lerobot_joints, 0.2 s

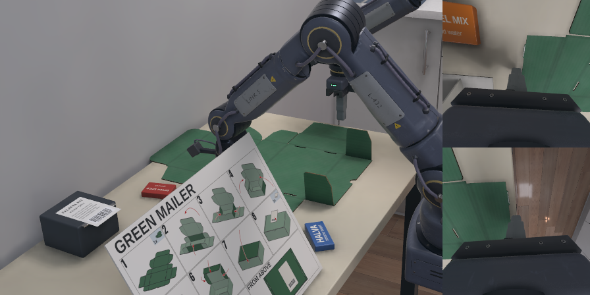R joints 10 42 2 82 -26 56 1, 542 -290 31, 0 1 -100, 10 -99 -1, 0. L joints -2 36 -15 95 -15 47 5, 488 287 32, 0 0 -100, 9 -100 0, 0. Torso joints 457. Base. Camera -305 1340 832, 55 -71 -44, -81 -59 -6
{"right_j1.pos": 9.6, "right_j2.pos": 42.2, "right_j3.pos": 2.4, "right_j4.pos": 82.1, "right_j5.pos": -25.9, "right_j6.pos": 55.6, "right_j7.pos": 1.0, "right_grip.pos": 0, "left_j1.pos": -2.2, "left_j2.pos": 35.8, "left_j3.pos": -15.2, "left_j4.pos": 95.5, "left_j5.pos": -14.7, "left_j6.pos": 47.0, "left_j7.pos": 5.2, "left_grip.pos": 0, "t1.pos": 456.9, "forward.pos": 0.0, "left.pos": 0.0, "turn_left.pos": 0.0}

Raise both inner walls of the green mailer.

{"right_j1.pos": 9.9, "right_j2.pos": 44.0, "right_j3.pos": 1.9, "right_j4.pos": 82.4, "right_j5.pos": -26.3, "right_j6.pos": 53.4, "right_j7.pos": 1.3, "right_grip.pos": 0, "left_j1.pos": -1.5, "left_j2.pos": 37.7, "left_j3.pos": -15.2, "left_j4.pos": 96.1, "left_j5.pos": -14.7, "left_j6.pos": 44.4, "left_j7.pos": 5.4, "left_grip.pos": 0, "t1.pos": 457.0, "forward.pos": 0.1, "left.pos": 0.0, "turn_left.pos": 0.0}
